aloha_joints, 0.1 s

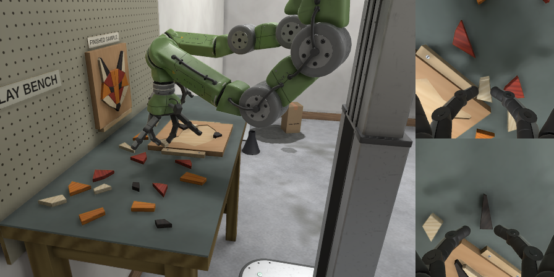R joints 15 8 60 25 143 113 -98, 564 -324 56, 0 0 -100, -68 -73 0, 126, tips 18 -99 131, 18 104 128, -18 21 146, -18 -29 147. L joints -18 -7 35 85 119 149 2, 450 80 67, 1 1 -100, 71 70 1, 126, tips 18 104 128, 18 -103 129, -18 -16 148, -18 16 148. Torso joints 795. Base. Camera 142 895 449, 20 -90 -39, -98 -22 0
[-0.314, -0.122, 0.611, 1.486, 2.073, 2.593, 0.034, 1.00, 0.018, 0.104, 0.128, 0.018, -0.103, 0.129, -0.018, -0.016, 0.148, -0.018, 0.016, 0.148, 0.255, 0.137, 1.041, 0.430, 2.499, 1.964, -1.717, 1.00, 0.018, -0.099, 0.131, 0.018, 0.104, 0.128, -0.018, 0.021, 0.146, -0.018, -0.029, 0.147, 0.795, 0.000, 0.000, 0.000]

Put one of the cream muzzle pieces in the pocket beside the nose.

[-0.450, -0.094, 0.509, 1.585, 2.025, 2.661, 0.583, 1.00, 0.018, 0.104, 0.128, 0.018, -0.104, 0.127, -0.018, -0.009, 0.146, -0.018, 0.010, 0.145, 0.255, 0.138, 1.041, 0.430, 2.500, 1.963, -1.717, 1.00, 0.018, -0.099, 0.131, 0.018, 0.103, 0.128, -0.018, 0.021, 0.146, -0.018, -0.030, 0.147, 0.795, 0.000, 0.000, 0.000]
